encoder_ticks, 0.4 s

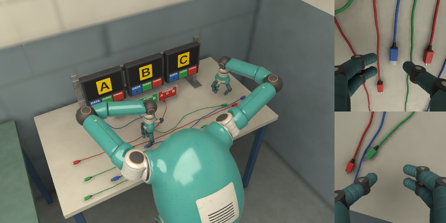R joints 87 112 -60 107 101 -82 -12, 443 -482 906, 7 -7 -99, 84 54 2, 40, tips 0 -29 145, 12 28 146, -12 28 146. L joints 124 50 -80 130 100 -88 101, 345 63 875, 2 10 -99, -100 7 -1, 39, tips 0 28 146, 12 -28 147, -12 -28 146. Torso joints 371. Base. Camera -609 439 2087, 63 -33 -70, -48 -88 -2
3041,3320,1361,3269,3200,1115,1915,40,0,-29,145,12,28,146,-12,28,146,3458,2622,1135,3522,3185,1048,3203,39,0,28,146,12,-28,147,-12,-28,146,371,0,0,2048

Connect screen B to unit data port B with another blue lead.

3000,3391,1283,3122,3247,1166,1902,40,0,-28,145,12,28,146,-12,28,146,3458,2621,1136,3521,3186,1047,3202,40,0,29,145,12,-28,147,-12,-28,146,371,0,0,2048
